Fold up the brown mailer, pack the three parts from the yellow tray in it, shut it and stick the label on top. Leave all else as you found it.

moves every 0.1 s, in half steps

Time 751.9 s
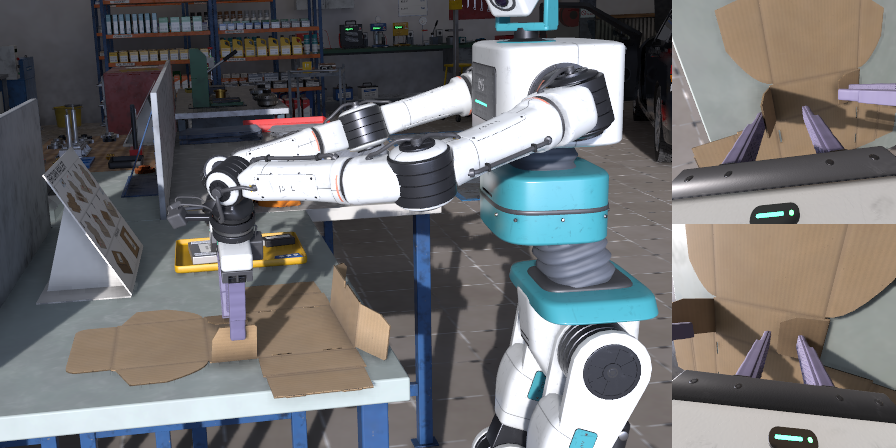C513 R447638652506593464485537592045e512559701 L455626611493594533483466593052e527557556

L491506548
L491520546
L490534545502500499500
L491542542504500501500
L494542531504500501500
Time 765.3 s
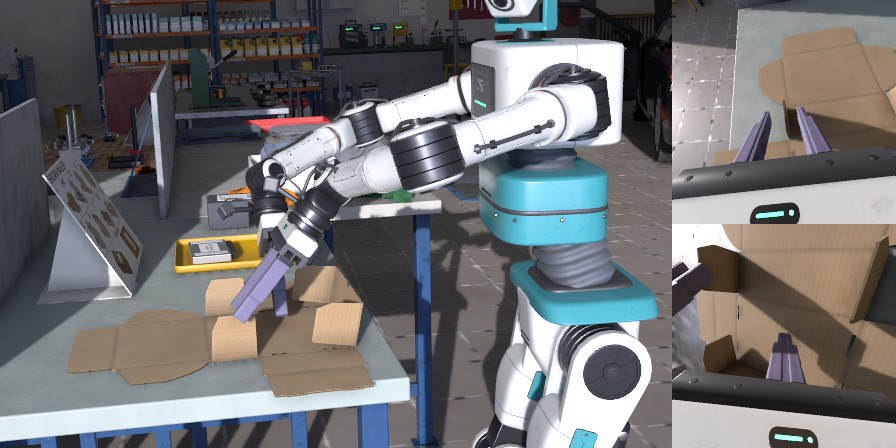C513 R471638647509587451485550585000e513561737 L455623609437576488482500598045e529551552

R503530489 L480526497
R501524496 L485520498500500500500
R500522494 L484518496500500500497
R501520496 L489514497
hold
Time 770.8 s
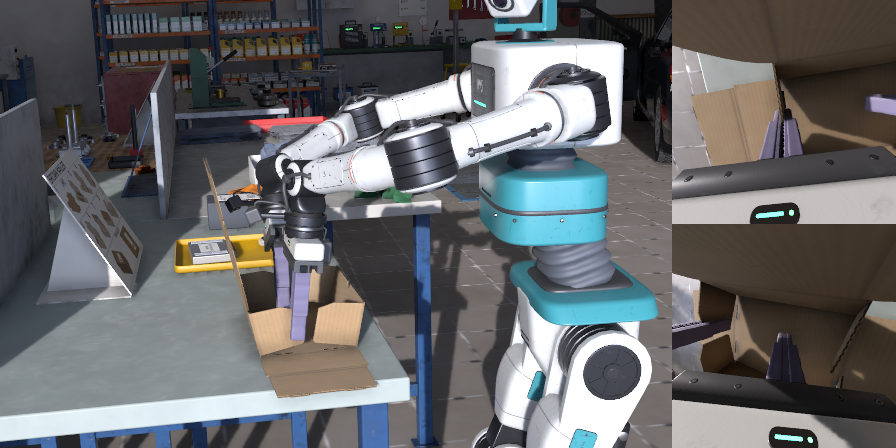C513 R473633650500589455482544588000e513559739 L480635614489599498481500598003e527551554

R527416536521508538540 L499510498499502498500
R532416545526510538540
R534428561526510540540
R538450579527510542540
R530480587527512542523
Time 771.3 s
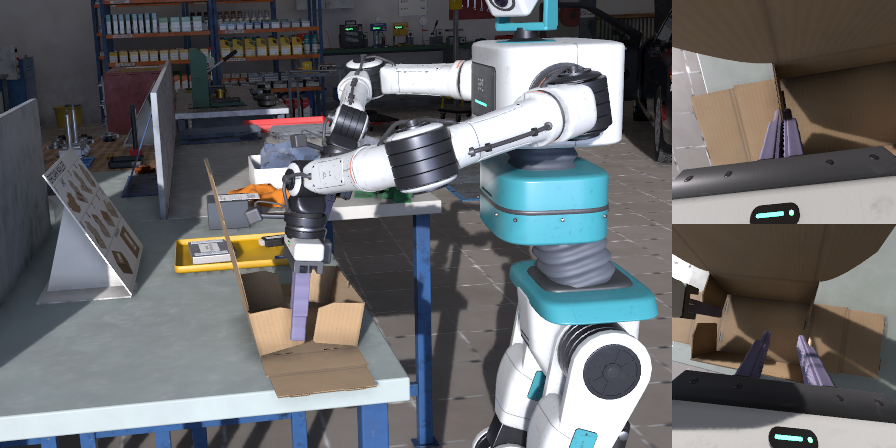C513 R482615664464590475478518596046e516538753 L480635614489599498482500598002e527551554

R515508581527512542500e505494509
R506516555522508531500
R500508523510504514500
hold
R498502501502500499500
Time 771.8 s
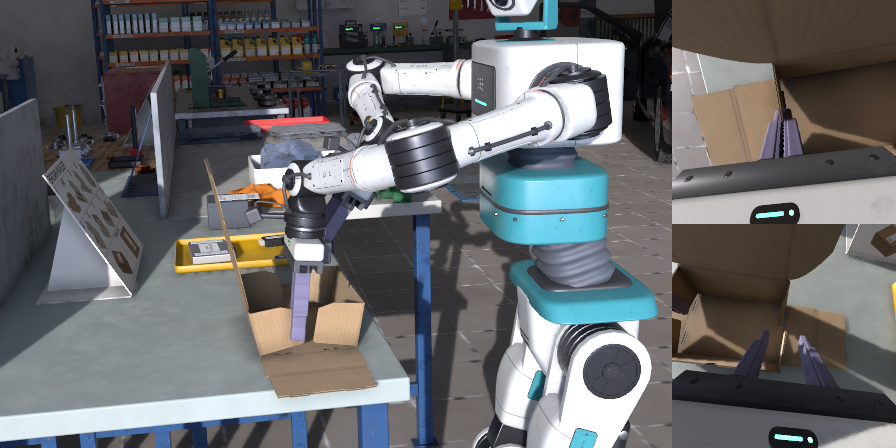C513 R484616676443582489482500598050e517538755 L480635614489599498482500598002e527551554

L499508498499500498497
R489516497 L502512499
R472540496 L502518499
R461556495500498500500 L502522499501500498505
R458558493 L504526499
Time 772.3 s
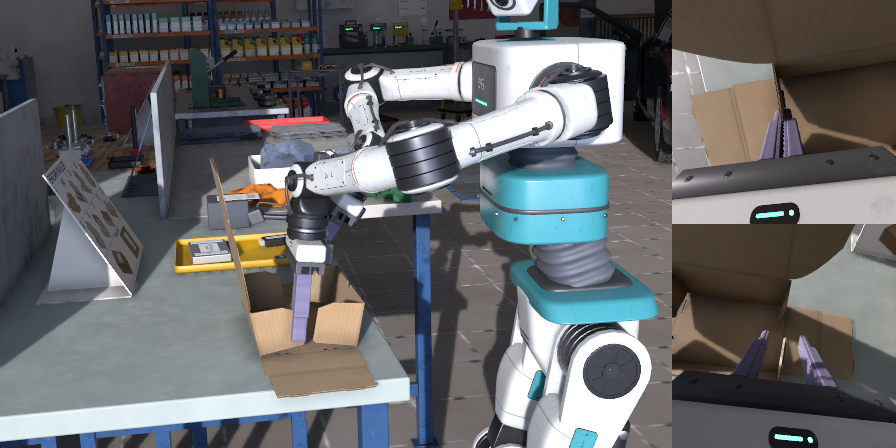C513 R478624675443582489481500598050e516543753 L480636614487599498482500598002e527552554

R462554492e494524485 L504526499
R467546493 L503526497500502494500
R478530496 L501524498
hold
hold
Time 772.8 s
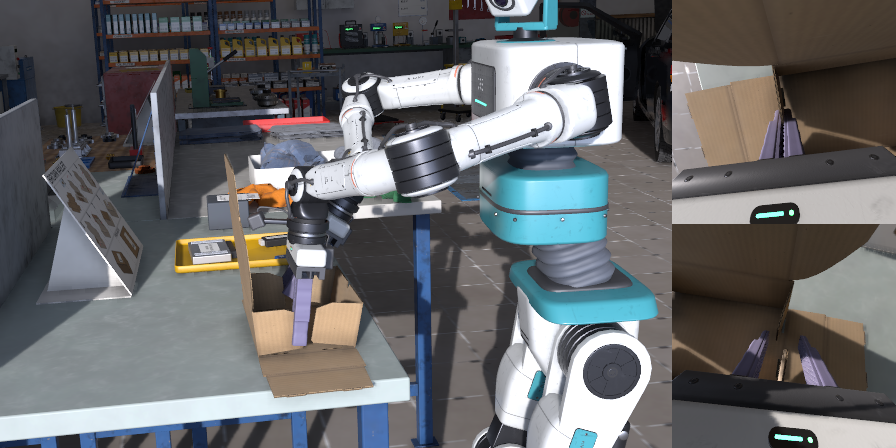C513 R472632673443582489481500598050e515548750 L480638614488599498482500598002e527553554

R500500500500500500496
hold
hold
R498502501500500500496
hold
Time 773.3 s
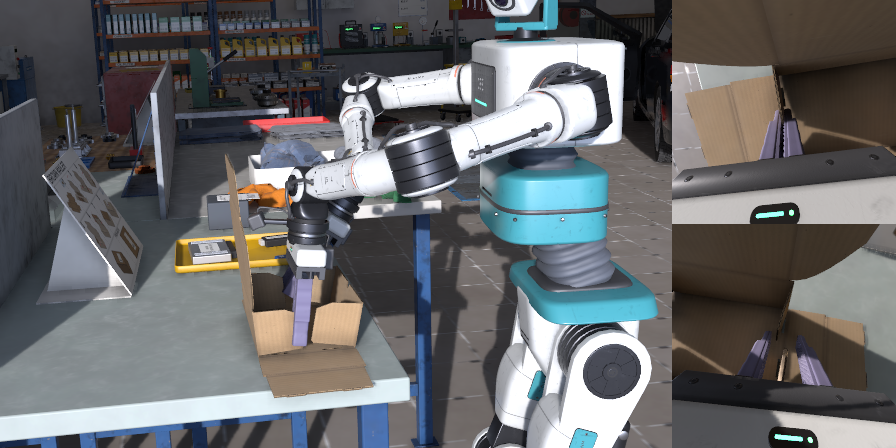C513 R472632674443582489481500598042e515548750 L480638615488599498482500598002e527553554

R500502500500500500496
hold
R498502499499500498496
hold
R498500501500500500496
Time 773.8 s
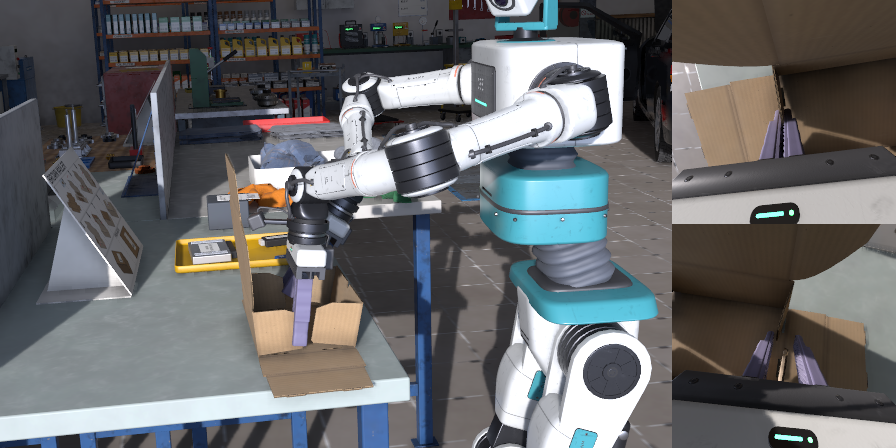C513 R472633673444582489481500598034e515548750 L480638615488599498482500598002e527553554

hold
R500502500500500500496
hold
R499502498500500500496
hold
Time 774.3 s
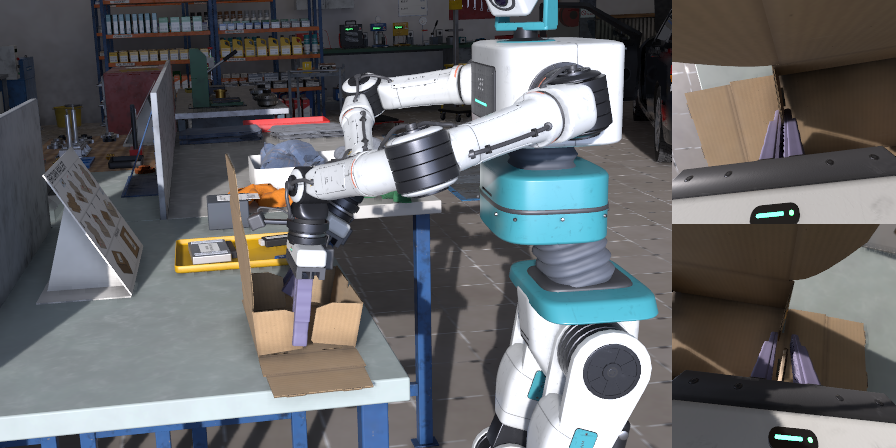C513 R472633673443582489481500598022e515548750 L480638615488599498482500598002e527553554

R498500501500500500496
hold
R498502501500500500496
R499502498
R499502498502500499496
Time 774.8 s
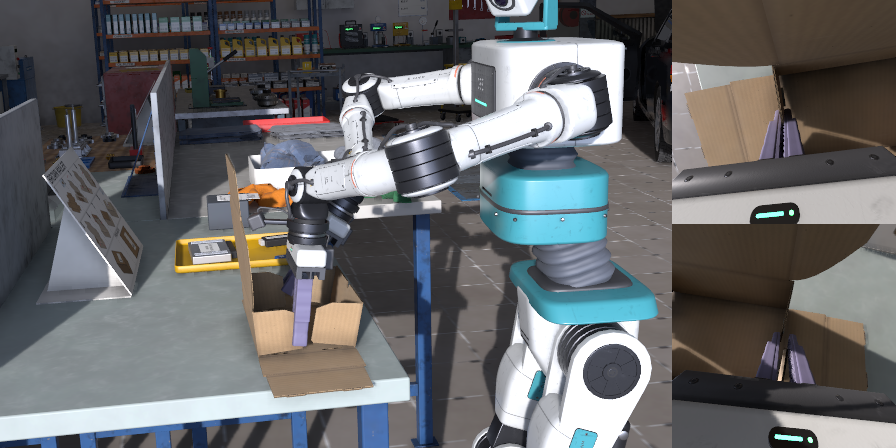C513 R472633673443582489481500598010e515548750 L480638615488599498482500598002e527553554

hold
R498500501500500500497
hold
R498502501499500498497
hold
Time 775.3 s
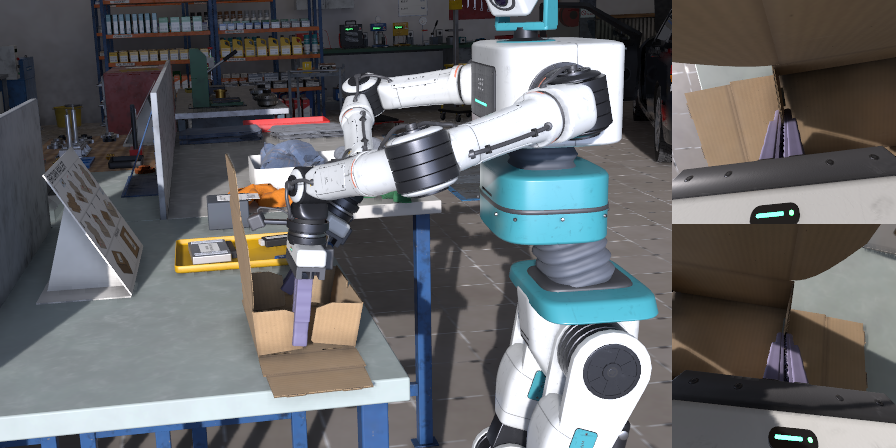C513 R472632673443582489481500598003e515548750 L480638615489599498482500598002e527553554

R500502500
hold
R498508499
R496514499500500500505
R493520498
R489526499
R488532501
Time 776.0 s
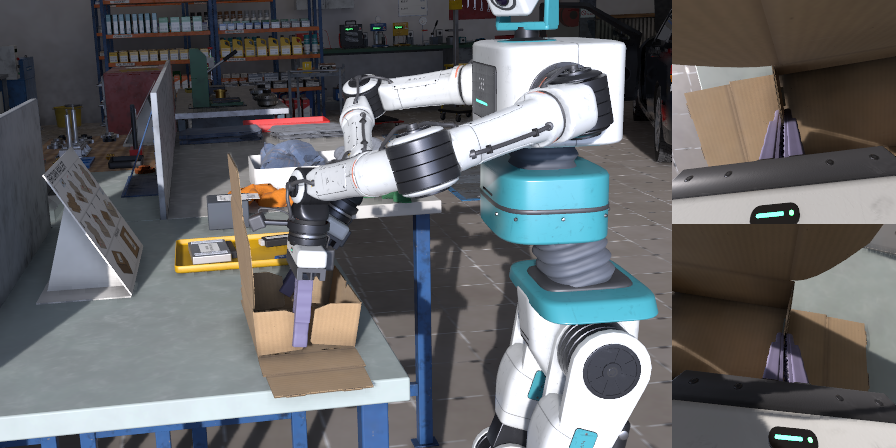C513 R471633673443581489481500598003e515549749 L480638614488599498482500598003e527553554

R492532500501500498505
hold
hold
hold
L500502500501500498540
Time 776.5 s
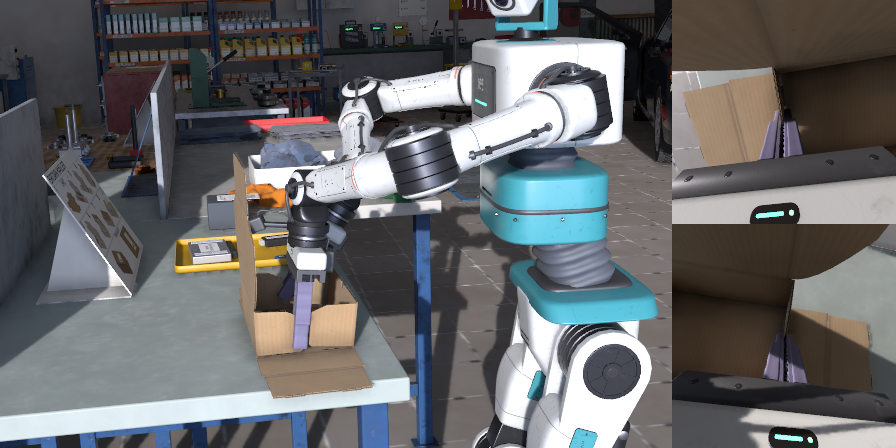C513 R470636673444582489481500598003e515550749 L480639614489599498482500598002e528553554

R501516502500500500500 L500502500501500498540
L500502500499500498540
L500502500499500498540
L500502500501500498540
L498502501499500498529
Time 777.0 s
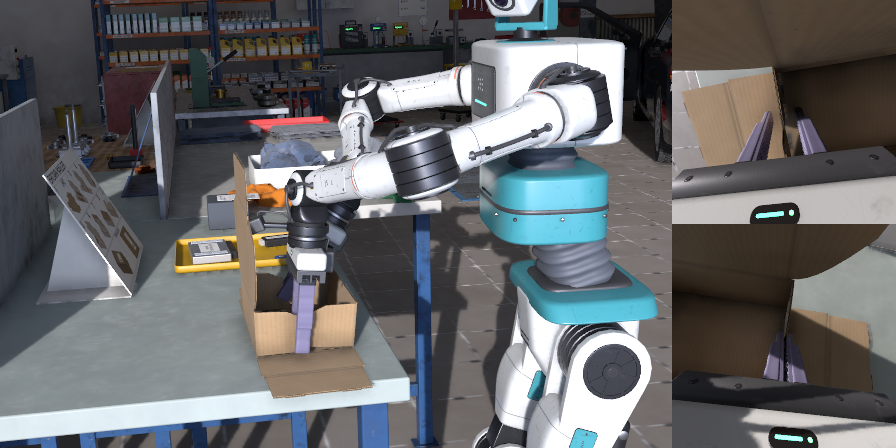C513 R470636673443582489481500598003e515550749 L481639614489599498482500598038e528553554

hold
hold
L502498499
L513488500501500504500
R502512501 L525480501500498508500e511486480
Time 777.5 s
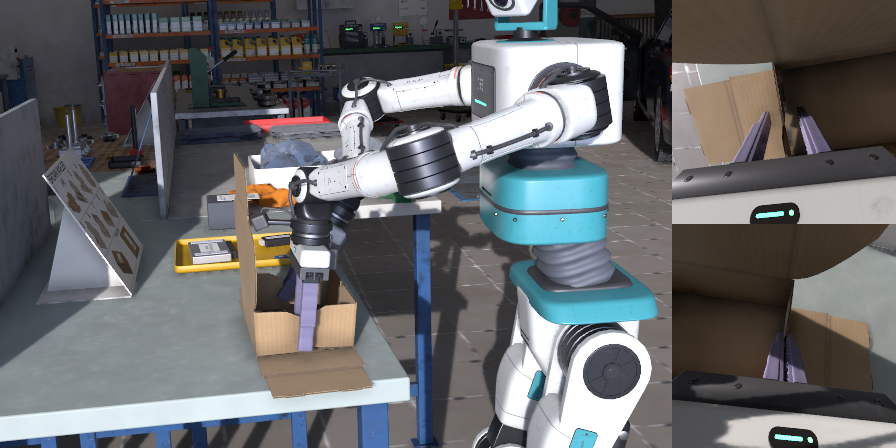C513 R470636673443582489481500598003e515550749 L483637614487599498482500598046e528553554

L532478501498498509500e511484480
L532478501498500507500e508484485
L530478502498500507500e508486485
L526482503498500507460e509496487
L514490506499500504460e501496498
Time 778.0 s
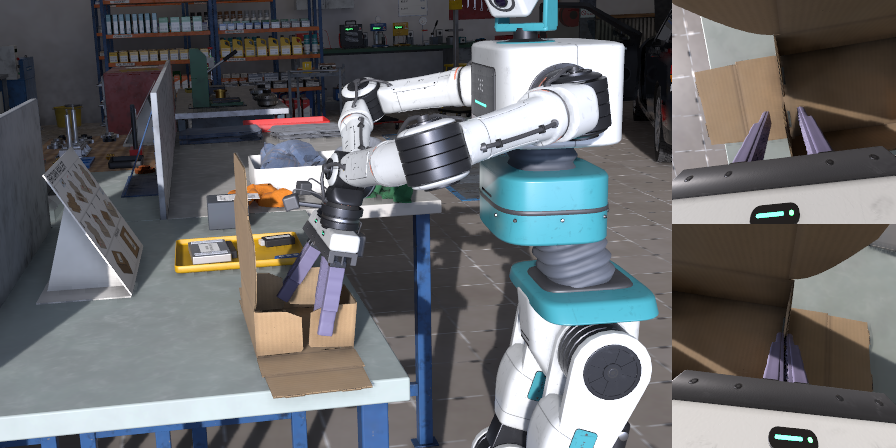C513 R470636673443582489481500598003e515550749 L491631615480598496482500598045e531549549

L504498507500500500460e495496506
L498500507500500500464e496504507
L499502502499500498500e499504502
L498504499500500494500
L496506499501500489500
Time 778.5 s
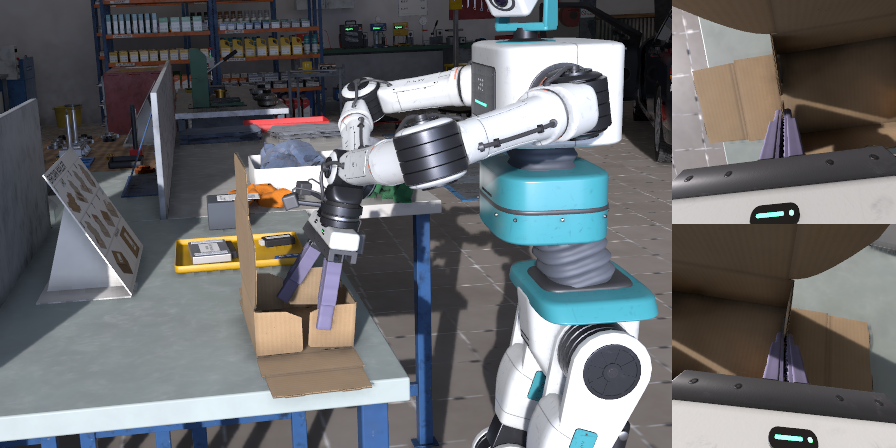C513 R470636673443582489481500598003e515550749 L490631616481598496481500598002e530549550

L495508497502500487500
L496508499502500487500
L496508499502500487500
L498508499501500489500
L500506500500500492500
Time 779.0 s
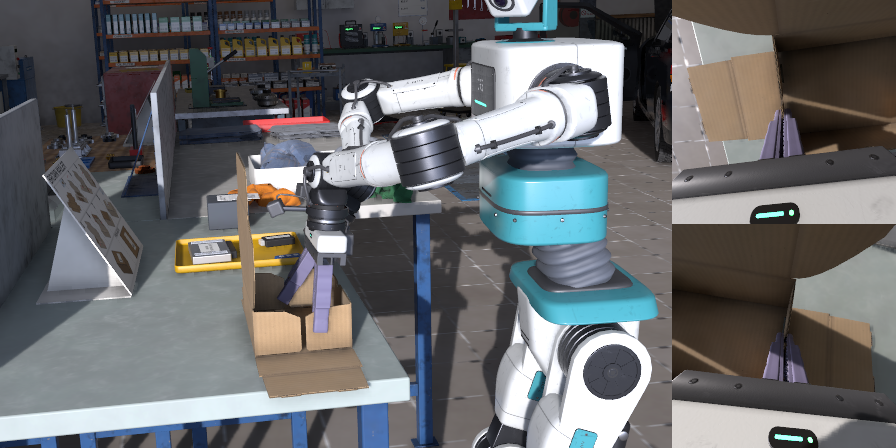C513 R470637673443582490482500598003e515551748 L489633616490600498481500598002e529550551

hold
L500504500501500496500
hold
hold
R500502500500498500490 L502504499501500496515
hold
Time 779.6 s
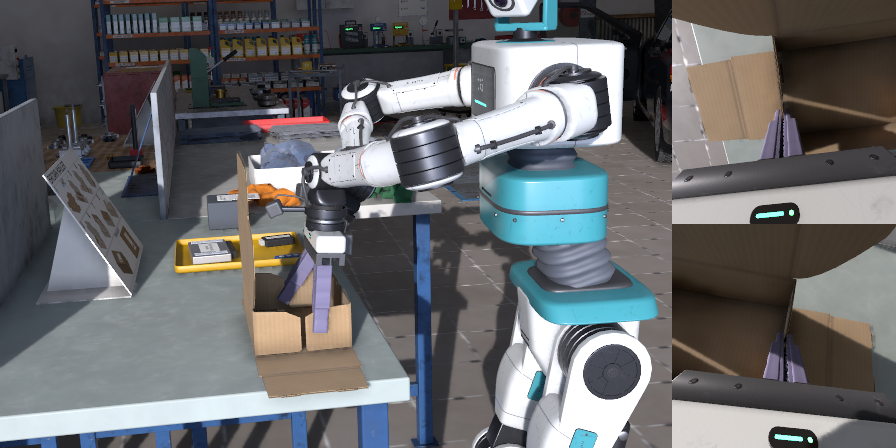C513 R470637673444582490482500598003e515551748 L489633616491600499482500598002e529550551

hold
hold
hold
hold
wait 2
L501502502499500498500
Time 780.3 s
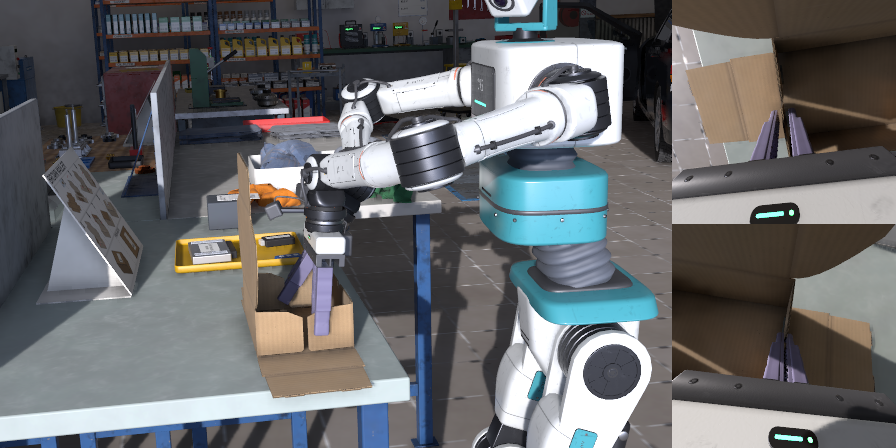C513 R470637673444582489481500598002e515551748 L489633615492600499481500598017e529550551

R500502500
L500490500
L499452498
L498418494
L497410476504500501500e520456469
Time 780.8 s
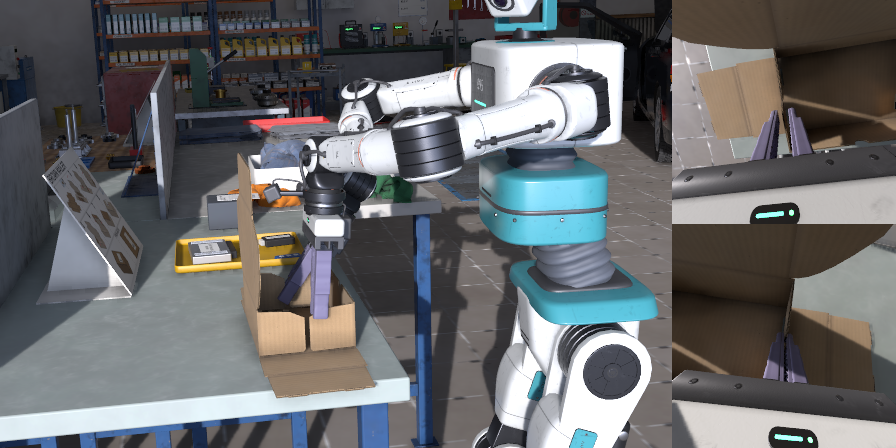C513 R470637673444582489481500598002e515551749 L489623615492600498481500598017e529546550

L496424451511500503500e544464445
L493454425524500505500e580486418
L494480408536500508483
L497500403542500509500
L501510402542500509500
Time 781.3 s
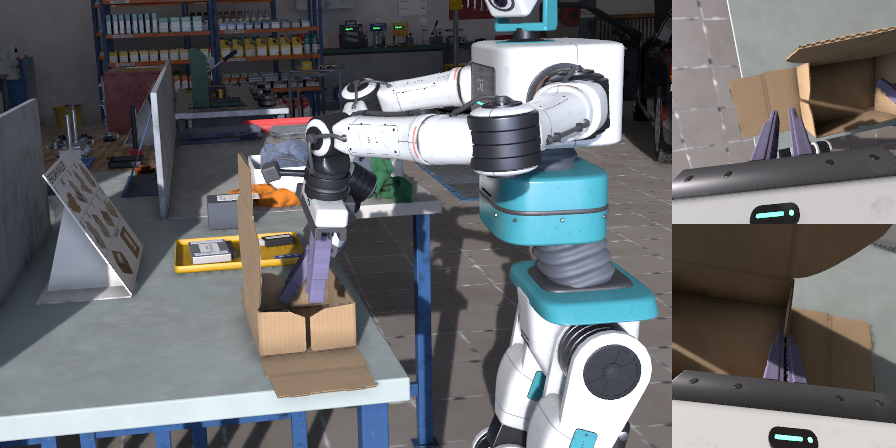C513 R470637673444582489481500598002e515551749 L488612595486596524482474595017e554543529

L506524405543500510500
L509536408543500510500
L510542407541500511500
L509538418536500510500
L507522452521500506500
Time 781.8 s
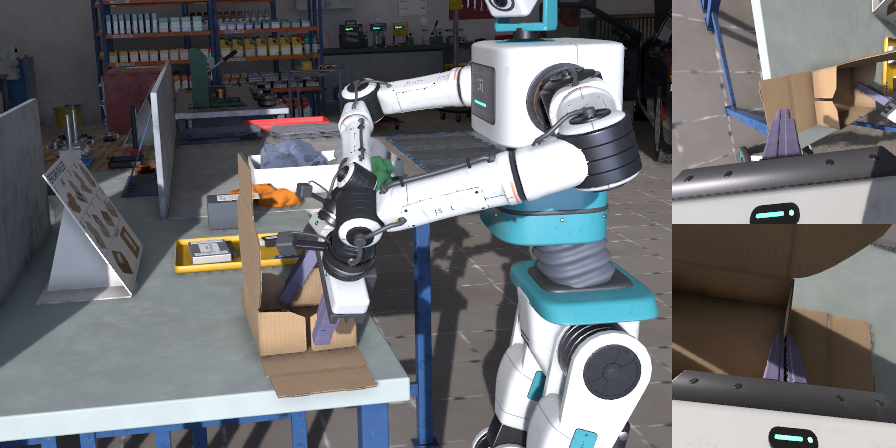C513 R470637673444582489481500598002e515551749 L491621570477578558486438577000e578546521

L502508487
hold
hold
L500500500500500500500
hold
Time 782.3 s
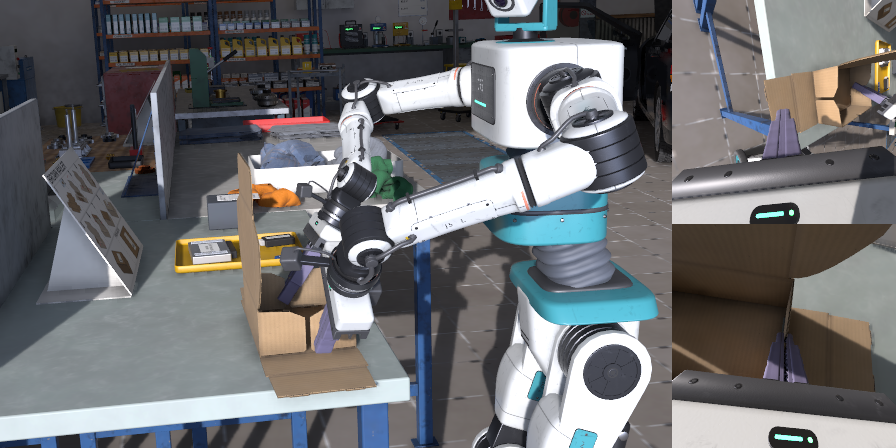C513 R470637673444582489481500598002e515551749 L491622568476576560487436576000e578546521

L508518493
R500500500 L523548485500496500500
R500500500498500499500 L523570487
R500498500493500498500e505496509 L511578501500496500500
R498498501489500499500e507494517 L502560508
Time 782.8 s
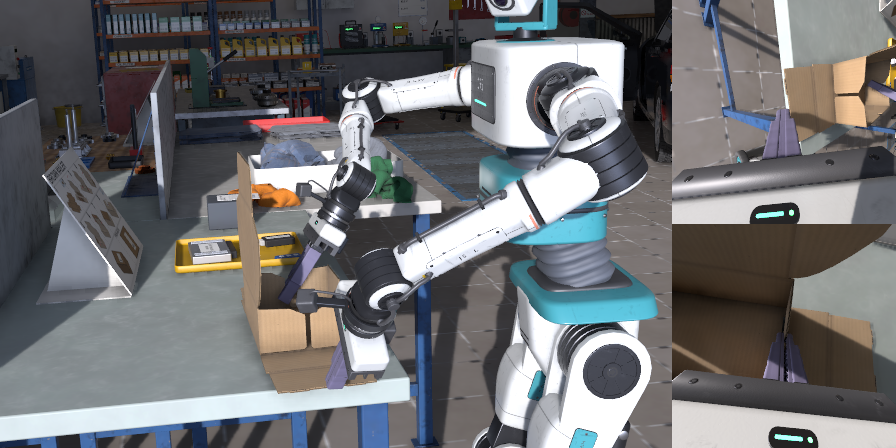C513 R470637673444582487481503598002e515550750 L495637566475576560485436575000e578549522

R499500502489500499500 L501526504
R501500502489500499500 L497506524
R501498502491500498500 L488506560e478500504
R498500501 L486502560e478498504
R499500498504500501500 L492486529e496498501
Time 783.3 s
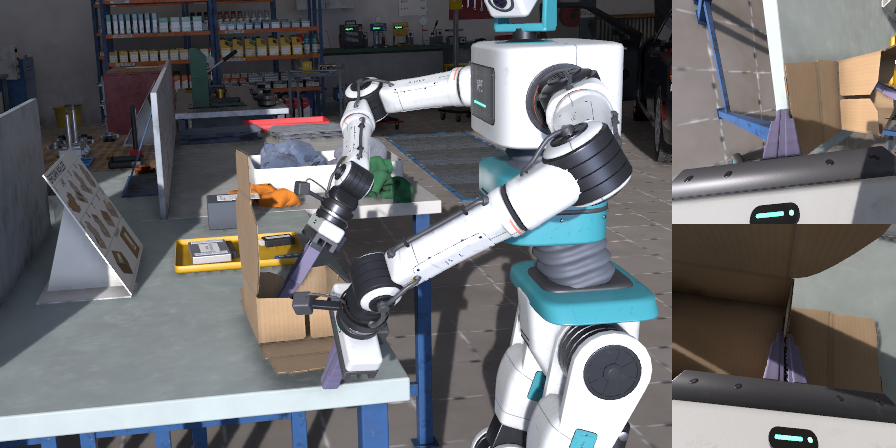C513 R470637674445582482481509598002e517550754 L493639576474576560485436575000e574550523

R501500496509500502500 L499474511
R501500496509500502500 L499468511
R499500498507500502500 L497458520
R501500498506500500500 L497450524
R501500498504502501500 L494444531
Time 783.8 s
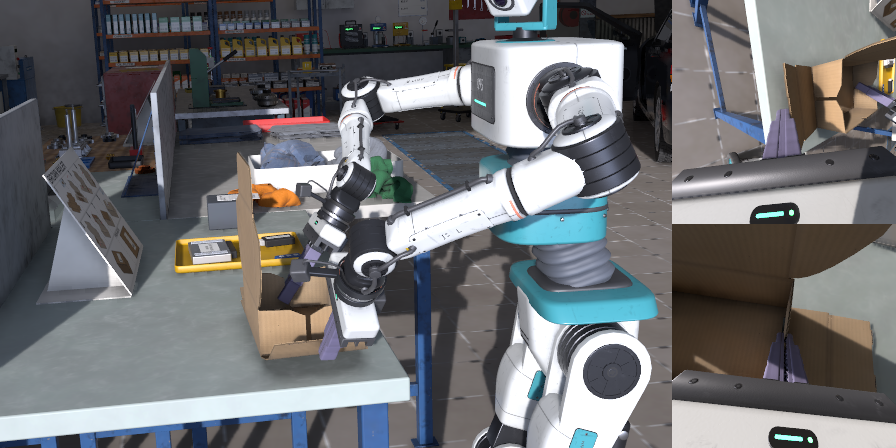C513 R470637673444582488480501598002e515550749 L492628580474576559485436575000e576548522

L491440540
L496454535
R500500500500500500500
L499496502
hold
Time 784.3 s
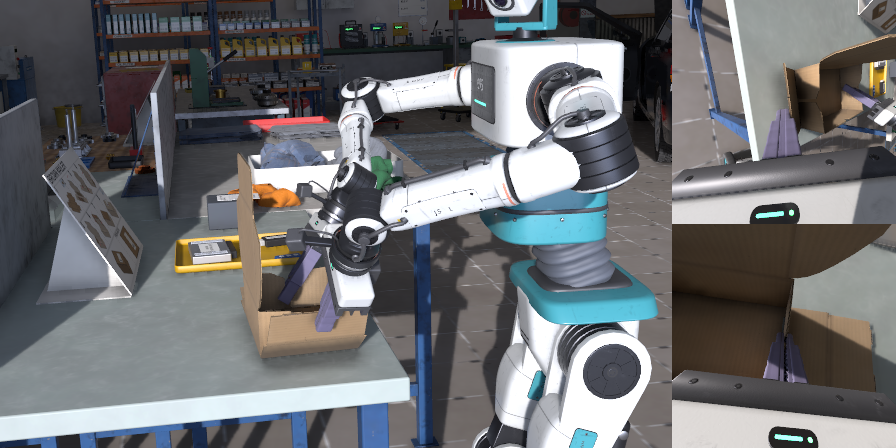C513 R470637673444582489481500598002e515550749 L491620586474576559485436575000e576546522

L501500502501500502522
L498490513
L494474531500500500540
L491468546
L492476557500500500540
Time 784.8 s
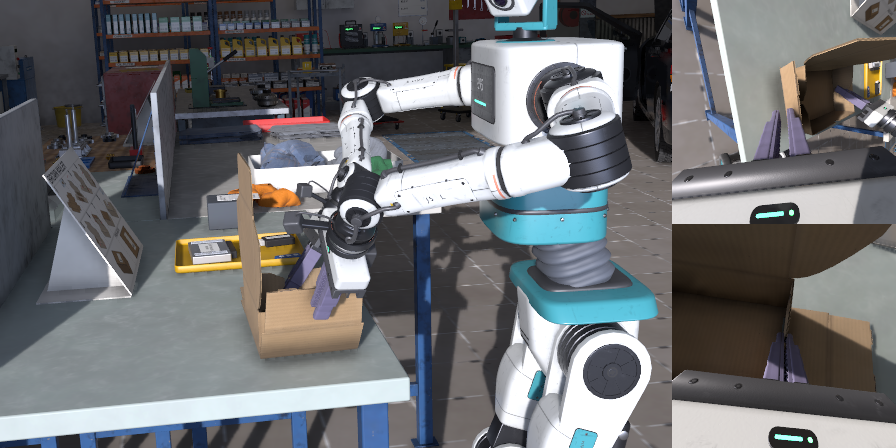C513 R470637673444582489481500598002e514550748 L490615593474576559485436575023e574546522

L489484562502500499534
L487492564e458502512
L489500562500500500500
L490506559
L490514551
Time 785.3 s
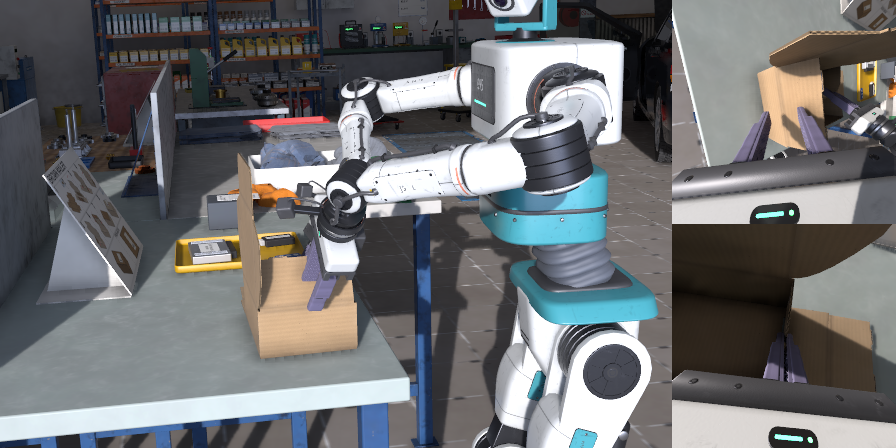C513 R470637673444582489481500598002e514550748 L486614610474576560485436575046e564547525

L492522544
L493530533496500499500
L493536525487500498500
L492534517477502494500
L495526512469502492495e442488531
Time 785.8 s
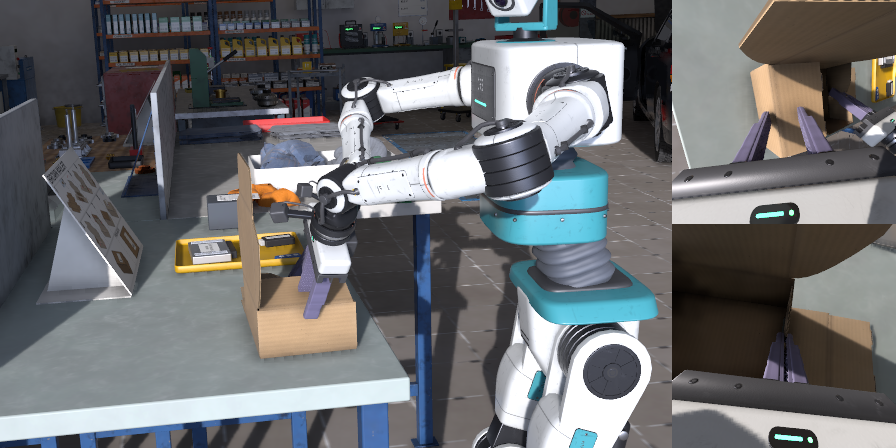C513 R470637673444582489481500598002e514550748 L485621618476581553484443580046e553550530

L497520505460500493500e438480537
L499518502457500494500e432480547
L493520498454498499500e432482553
L484522494453494510497e436488558
L474526491457492523500e445492556
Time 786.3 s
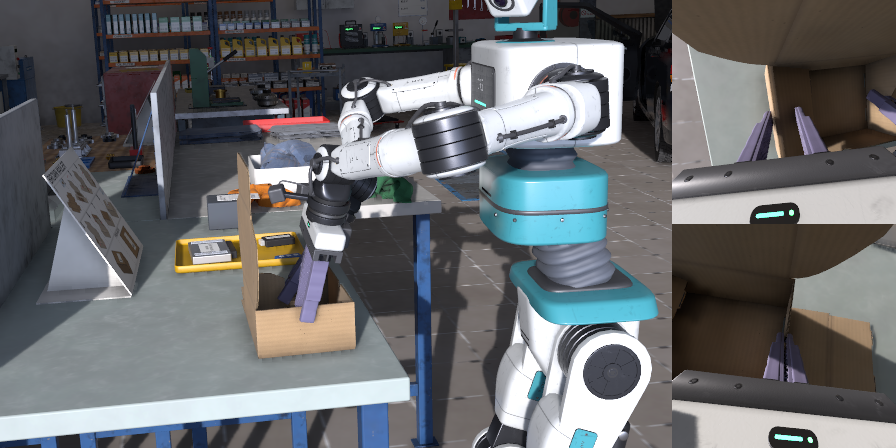C513 R470637673444582489481500598002e514550748 L483626618476596517481478596039e536545543

L469532488460494533500e455508553
L466536485466496539500e465520546
R500500500 L463536486473496543500e476534538
L464536485481498541500e486542529
L468534484488498539461e495542518
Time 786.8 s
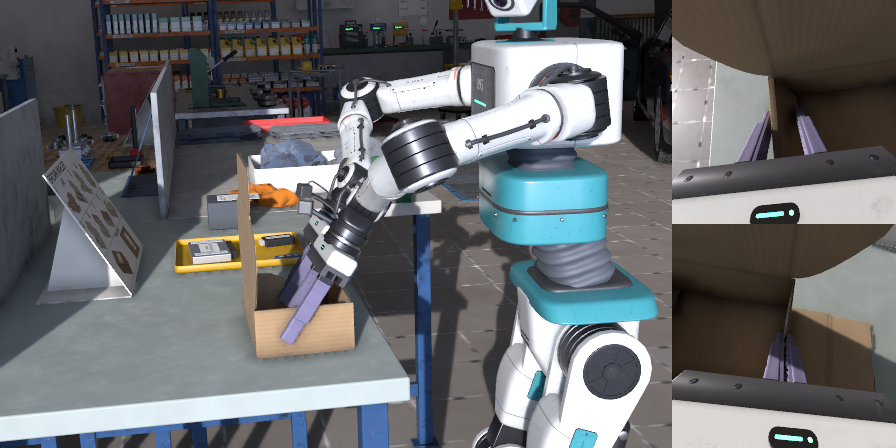C513 R470637673443582489481500598002e514550748 L473635615441580489481500598039e527551555

L478524483494500529500e504534505
L490510486496500516500
L496504487
L497502484
L499502484
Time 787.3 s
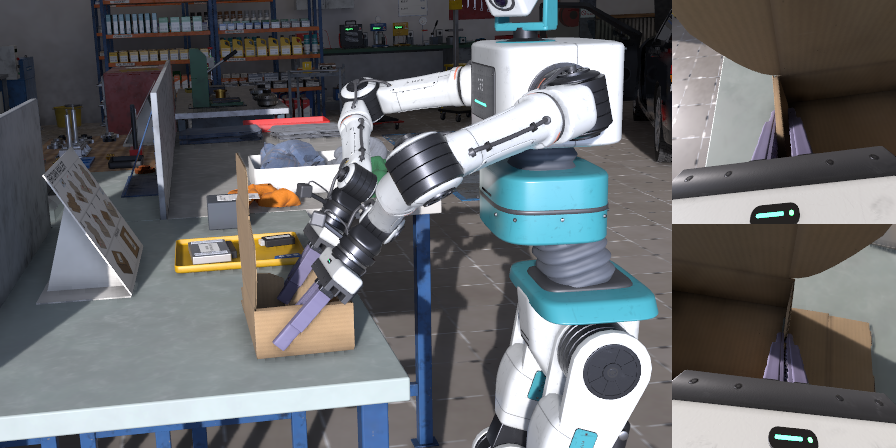C513 R470637673443582489482500598002e514550748 L471637613432573488481498598015e528555554

hold
hold
R502500499499498498508 L499502496498498501497
L496504495498498507500
L497506497496498514500
L499508496496498522508
